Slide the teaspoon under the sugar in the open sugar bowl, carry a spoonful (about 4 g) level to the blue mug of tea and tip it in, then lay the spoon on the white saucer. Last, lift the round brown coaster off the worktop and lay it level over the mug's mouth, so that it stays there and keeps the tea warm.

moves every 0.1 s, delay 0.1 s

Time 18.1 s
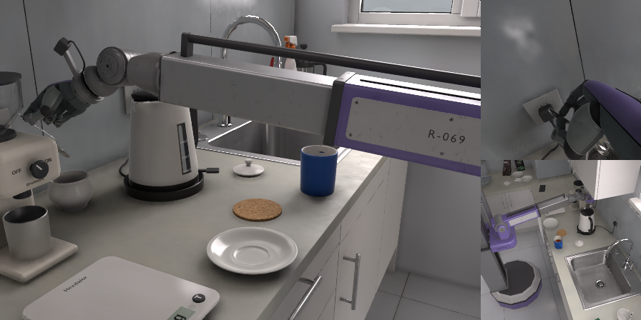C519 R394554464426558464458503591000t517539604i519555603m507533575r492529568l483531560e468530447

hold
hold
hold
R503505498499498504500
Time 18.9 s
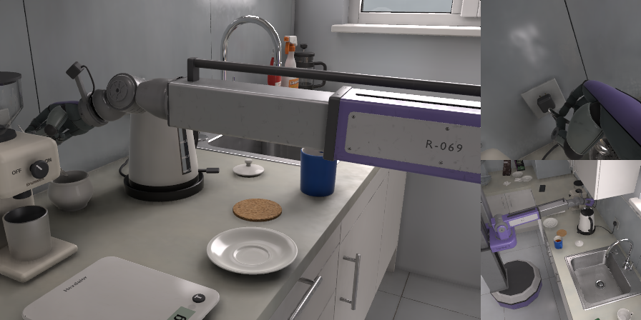C519 R395562460422547459452498588000t517539604i519555603m507533575r492529568l483531560e472543447

R505520494500492505500
R504518496500493502500
R503515499500496501500
R503511500500498501500
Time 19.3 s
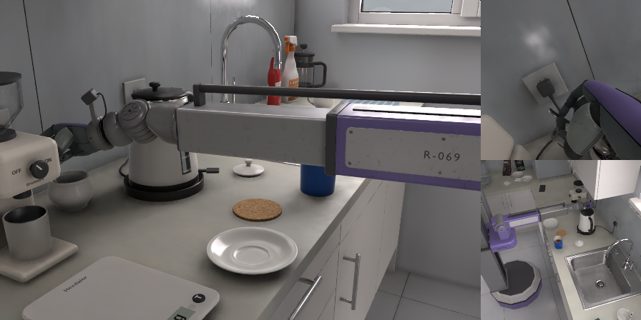C519 R396570458424543452445496583000t517539604i519555603m507533575r492529568l483531560e474552450

R503507500501498500500
R503505500501498499500
R503505499502498497500
R502506499505498495500
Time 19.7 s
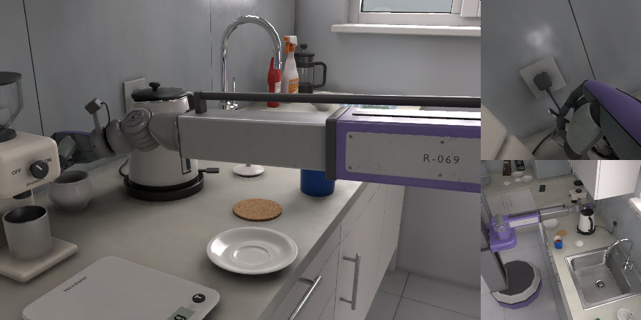C519 R397574458426545450443495582000t517538604i519554603m507533575r492529568l483531560e474554451

R502506499507498492500
R502505500508498491500
R503504501509498491500
R504505501509497491500
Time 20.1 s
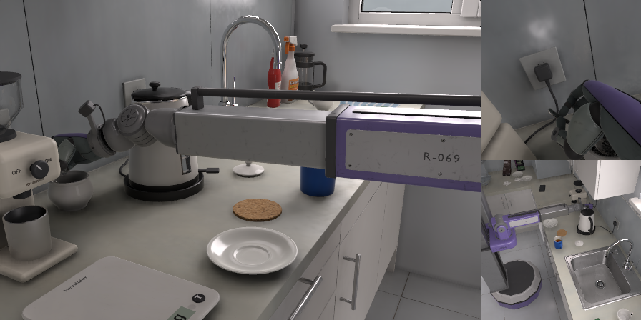C519 R398577458433559454440493579000t517538604i519554603m507533575r492529568l483531560e473551450

R504505500508496491500
R504504499508495491500
R504503498509494491500
R503503497510493491500
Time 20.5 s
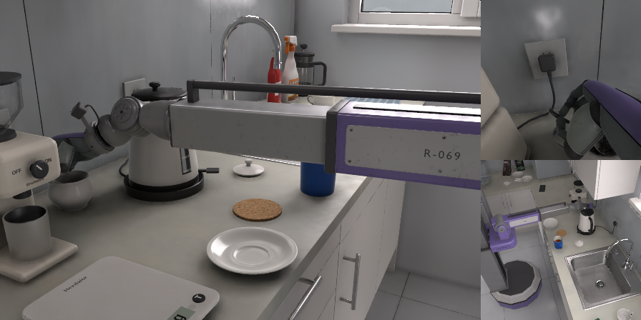C519 R399580458444571458434492575000t517538604i519554603m507533575r492529568l483531560e471549450

R502502497510493491500
R502501496510493492500
R503501495511492492500
R504501494512489492500
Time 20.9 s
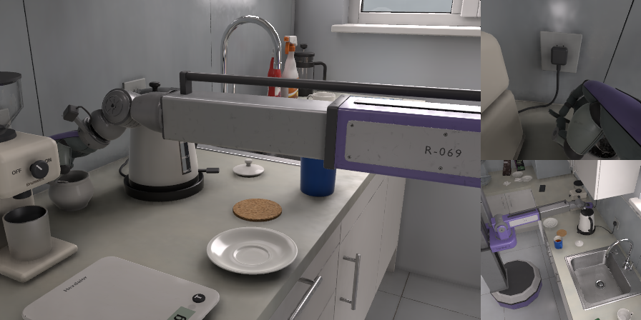C519 R401582457459585465425491565000t517538604i519554603m507533575r492529568l483531560e467544448

R505501493511487493500
R505502492511487494500
R506502492511486495500
R507502493511486495500
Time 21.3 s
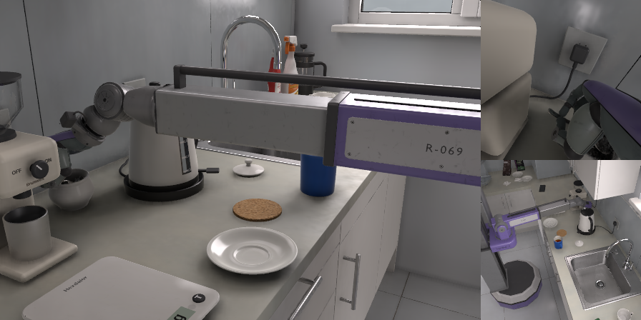C519 R403583454474593474413489547000t517538604i519554603m507533575r492529568l483531560e465542447

R507501493512486495500
R507501492512487496500
R508501492511486497500
R509500493512486497500
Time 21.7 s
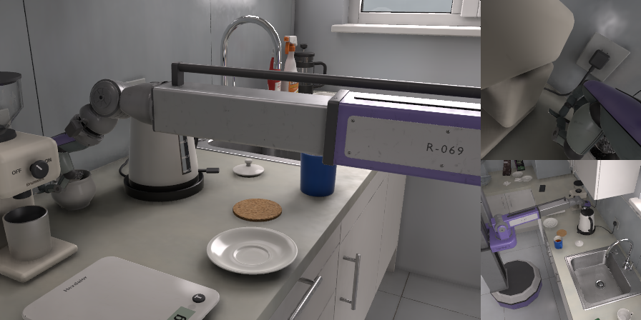C519 R406585451484598486404488527000t517538604i519554603m507533575r492529568l483531560e465540444

R509500494513487498500
R510499495513488498500
R510497496512488499500
R509493499509489499500
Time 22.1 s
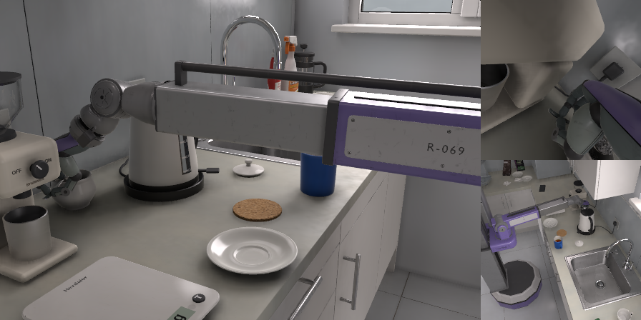C519 R410585449488599502401488506000t517538604i519554603m507533575r492529568l483531560e467539441

R508490500506490500500
R506487501503493500500
R505486501501495500500
R504490501499497500500
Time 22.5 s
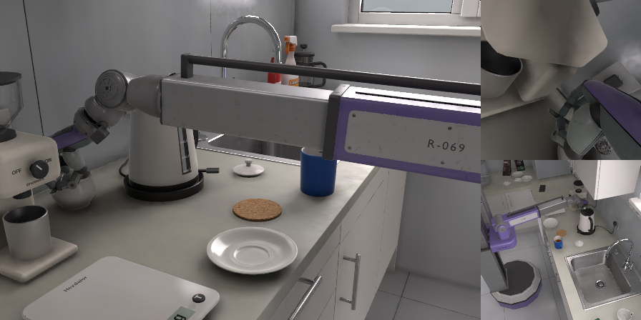C519 R412580449488599507401488494000t517538604i519554603m507533575r492529568l483531560e469535442

hold
hold
R501499500
hold
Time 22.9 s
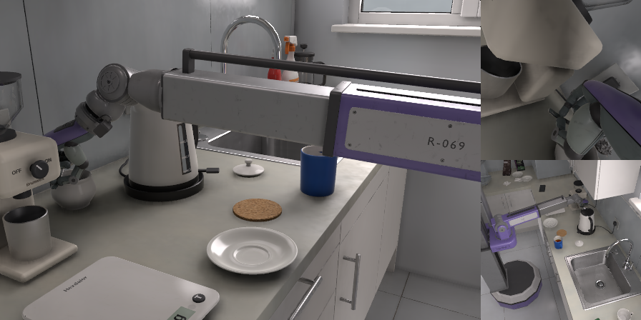C519 R412580449488599506401488493000t517538604i519554603m507533575r492529568l483531560e469534443

hold
R506494500501503500500
R511490499501506500500
R516489498500509501500
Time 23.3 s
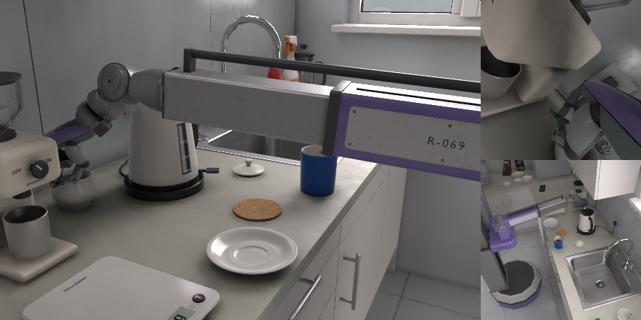C519 R414578449488599507401488497000t517538604i519554603m507533575r492529568l483531560e471533441

R520491498500511501500
R525492498500514500500
R529493498500517500500
R531494498500518500500
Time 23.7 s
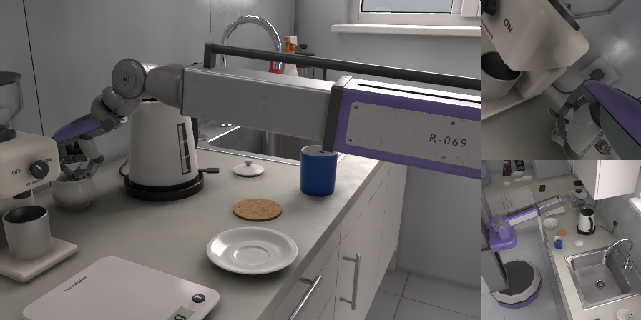C519 R422575448489599509402488514000t517538604i519554603m507533575r492529568l483531560e478531436

R532495497500518500500
R532495498500519499500
R532495500500519499500
R533495502501519500500
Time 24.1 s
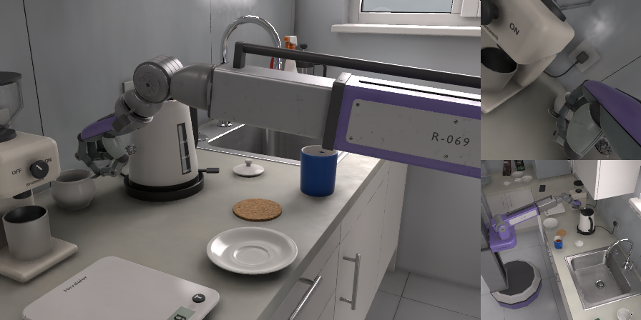C519 R437573447492599511411488543000t517538604i519554603m507533575r492529568l483531560e491530425

R533496504501519500500
R533495507500518499500
R534495511500518499500
R536495515500519499500
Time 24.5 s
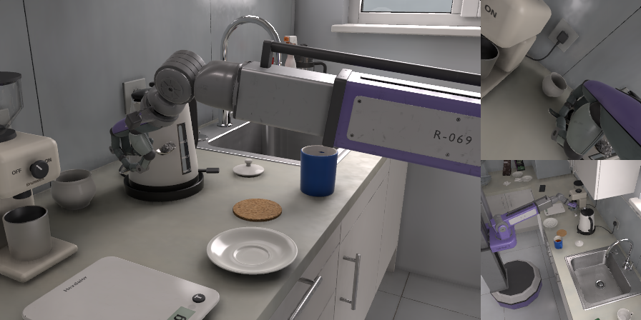C519 R449572450495599513423488563000t517538604i519554603m507533575r492529568l483531560e498529421

R537495518500519499500
R537495523500519499500
R538495527500518499500
R538495530500518499500
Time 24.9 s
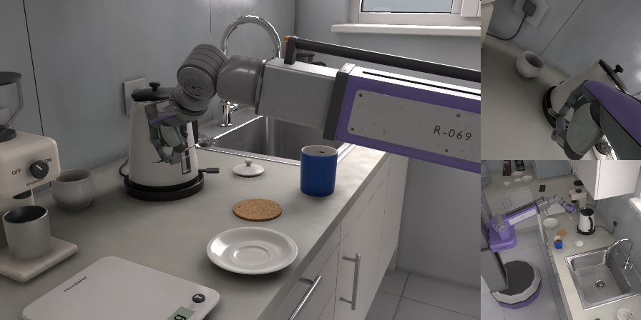C519 R467570459499599514446488583000t517538604i519554603m507533575r492529568l483531560e509527423

R538496530500518499500
R538497530500518499500
R538498530501519499500
R538499530501519499500
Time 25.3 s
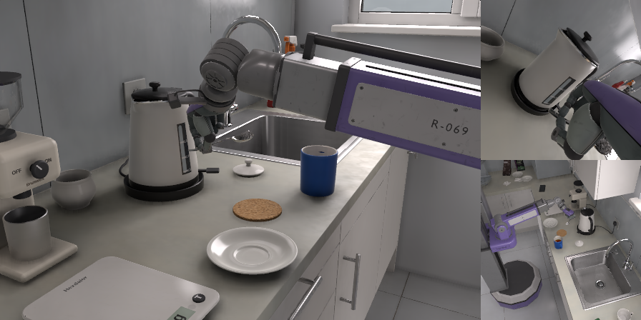C519 R483569471502599513470488595000t517538604i519554603m507533575r492529568l483531560e516526429

R538500529500519499500
R538501527500519500500
R538501527500519499500
R538503526500519499500
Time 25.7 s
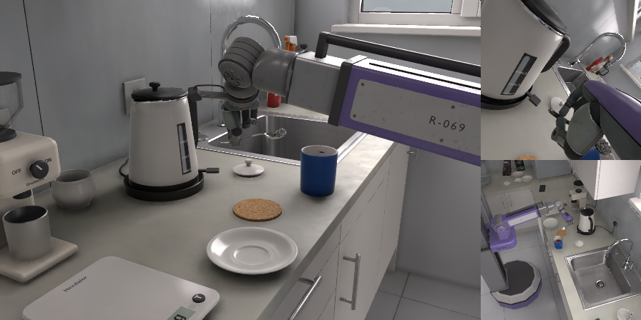C519 R499569483506599512497488599000t517538604i519554603m507533575r492529568l483531560e522527437

R537503525500518499500
R534504523500517499500
R531504521500516499500
R527505518500514499500
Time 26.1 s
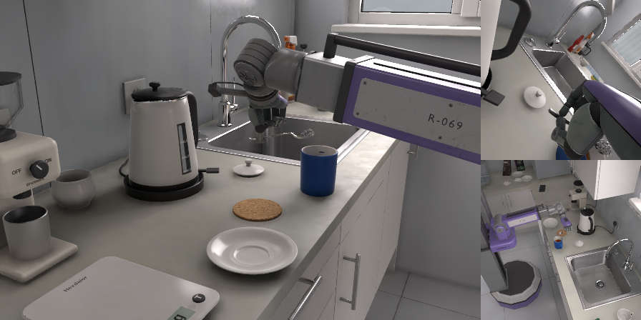C519 R513571492509599510522488597000t517538604i519554603m507533575r492529568l483531560e527528445

R522505514500511499500
R515506510500508499500
R510505506500505500500
R505503503
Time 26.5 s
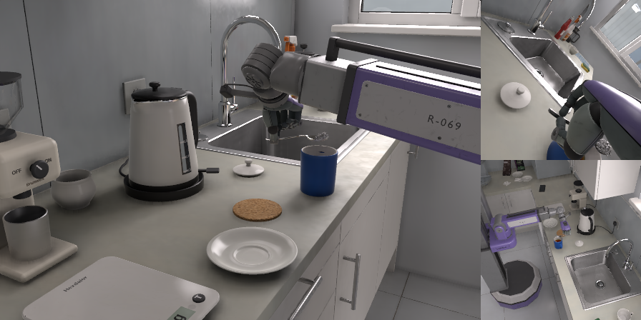C519 R520573496510599509533488594000t517538604i519554603m507533575r492529568l483531560e528530449

hold
hold
hold
R501497500503501501500
R501495501505502503500
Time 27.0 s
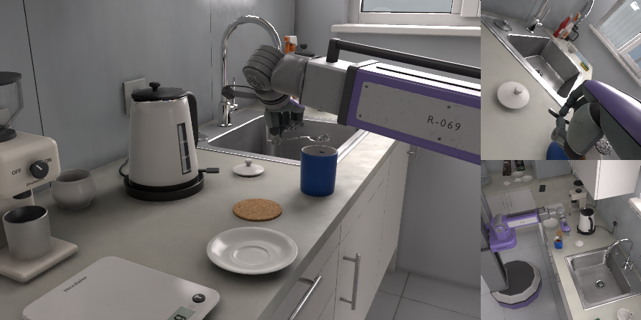C519 R520574497510599509534488593000t517538604i519554603m507533575r492529568l483531560e529531450

R501493502506504507500
R502491503507505510500
R504489504508507513500
R505488505508508514500
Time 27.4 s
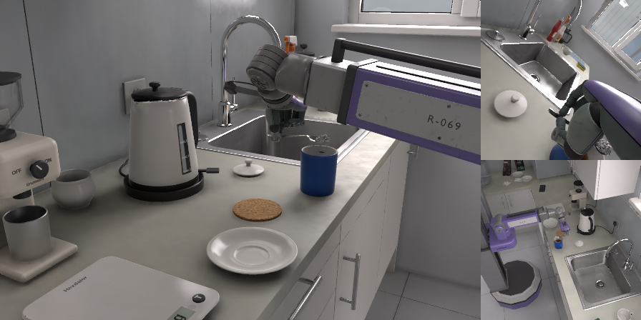C519 R520571498502598517540483590000t517538604i519554603m507533575r492529568l483531560e531530448

R506488505508510514500
R507489505508511514500
R508489505509511513500
R508490506510511511500
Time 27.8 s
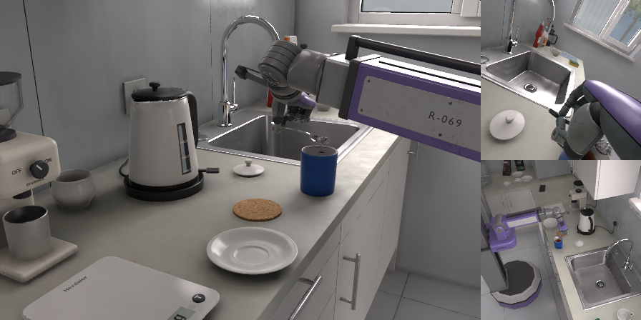C519 R522566501485594530556483581000t517538604i519554603m507533575r492529568l483531560e536529446

R508491505510513510500
R509492504510513509500
R510492503510513509500
R510491503511513509500
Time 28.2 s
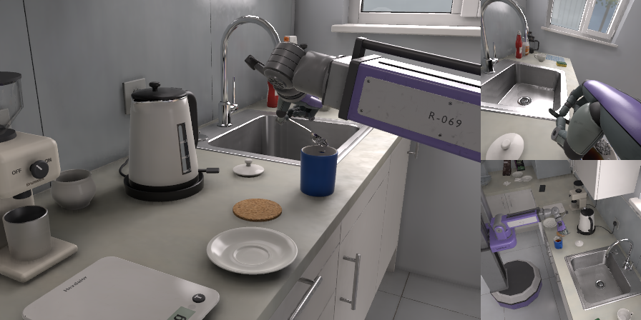C519 R525562504478585548574482565000t517538604i519554603m507533575r492529568l483531560e538530443

R510491502511514508500
R510492501511513507500
R510493499512513507500
R510494498512512506500
